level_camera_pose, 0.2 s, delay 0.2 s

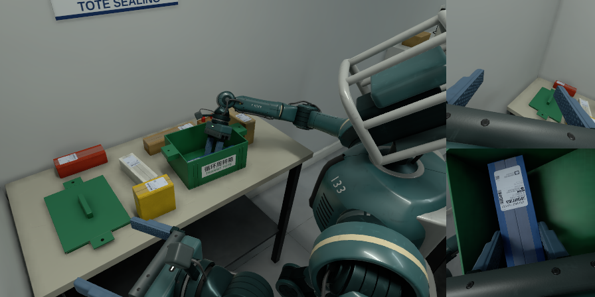R -23 696 875, -22 83 -51, -51 34 79, 54. L -152 405 273, -92 7 39, 39 4 92, 110. Base. Camera 763, 2 60 80, 100 -3 0
R494674469478583449449534579054 L462601318408507539539504592110 B500500500

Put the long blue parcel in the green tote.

R494675469477583449450535579051
